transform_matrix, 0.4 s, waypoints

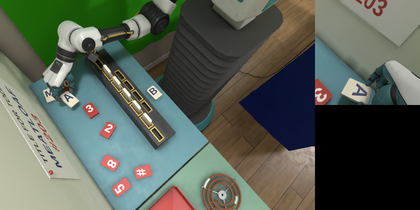R 657 -171 67, 19 18 -97, 94 26 24, 21, tips 15 21 124, 15 71 125, 6 44 65, -10 40 58, -21 40 53. Base. Camera 646 235 738, -32 -22 -92, -76 64 11
matrix: -0.294 0.936 0.194 0.657 0.949 0.262 0.176 -0.171 0.114 0.236 -0.965 0.067; gripper: 0.021; thumb: 0.015 0.021 0.124; index: 0.015 0.071 0.125; middle: 0.006 0.044 0.065; ring: -0.010 0.040 0.058; little: -0.021 0.040 0.053
base: 0.000 0.000 0.000

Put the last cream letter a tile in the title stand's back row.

matrix: -0.512 0.662 0.547 0.616 0.795 0.606 0.010 -0.199 -0.325 0.440 -0.837 0.118; gripper: 0.006; thumb: 0.015 0.032 0.122; index: 0.016 0.061 0.123; middle: 0.006 0.044 0.064; ring: -0.010 0.042 0.056; little: -0.021 0.040 0.052
